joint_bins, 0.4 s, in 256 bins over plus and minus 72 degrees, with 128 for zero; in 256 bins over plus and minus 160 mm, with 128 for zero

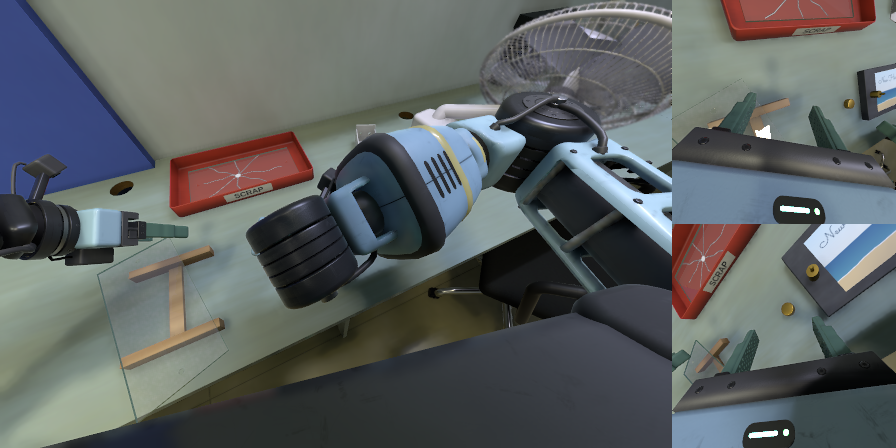R joints 122 14 -89 128 -125 102 131, 433 3 853, 56 6 -82, -28 -93 -25, 75. L joints 115 71 -81 128 -103 59 47, 501 242 853, 44 -37 -82, -28 -92 26, 74. Torso joints 295. Base. Camera 220 -16 1186, 57 -12 -81, -21 -98 0

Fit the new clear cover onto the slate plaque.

128 128 128 128 128 128 128 174 128 128 128 128 128 128 128 172 128 111 169 120
